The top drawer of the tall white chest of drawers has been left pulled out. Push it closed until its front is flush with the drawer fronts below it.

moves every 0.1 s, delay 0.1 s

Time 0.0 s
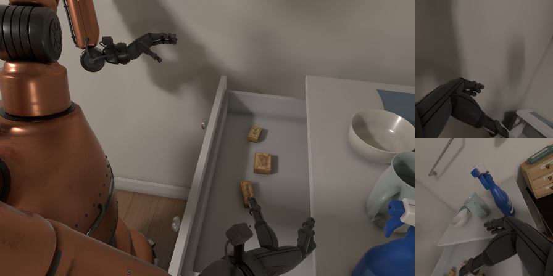C545 R528611319514514598592535481081t513490603i518589604m503590605r489590602e447540278 L469624468593508465464523409081t513510603i518411604m503411605r489410602e406559485

hold
L502501495501502501500
L505503487502504502500
L509505478504507504500
L513507470505511506500
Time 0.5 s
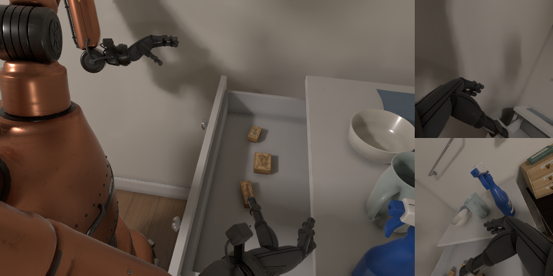C545 R528611319514514598592535481081t513490603i518589604m503590605r489590602e447541278 L471625462591512460458524413081t513510603i518411604m503411605r489410602e408560485

L514507465506513507500
L514507464506514507500
L513507465506514507500
L511508466506514507500
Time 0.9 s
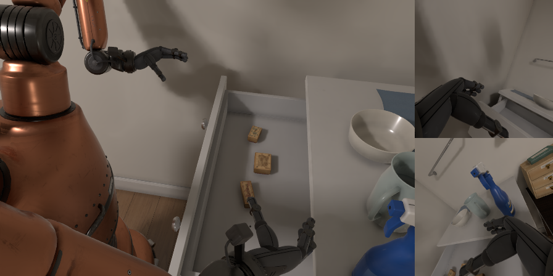C545 R528611319514514598592535481081t513490603i518589604m503590605r489590602e447541278 L477630444577527442436526428081t513510603i518411604m503411605r489410602e417559484

L509509466506514507500
L508510466506514507500e516499497
L506512466507514506500
L504515466507514506500
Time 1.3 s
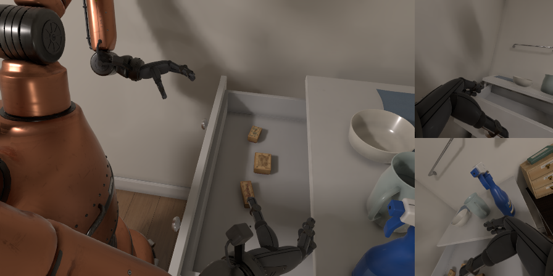C545 R528611319514514598592535481081t513490603i518589604m503590605r489590602e447541278 L479634431562538431422526444081t513510603i518411604m503411605r489410602e425559483

L502520467507513505500
L501525468507513504500
L500530470507513504500
L500535473507512503500
